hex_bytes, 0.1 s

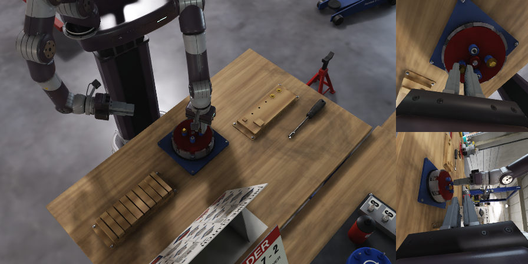R -264 1134 883, 98 19 -1, 19 -98 -2, 12. L -16 1214 857, -1 100 1, -92 -1 39, 15. Base. Camera 2173, -2 82 57, 100 2 0

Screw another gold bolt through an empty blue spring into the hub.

800800800800800800DEC800800800800800800FFF800800800
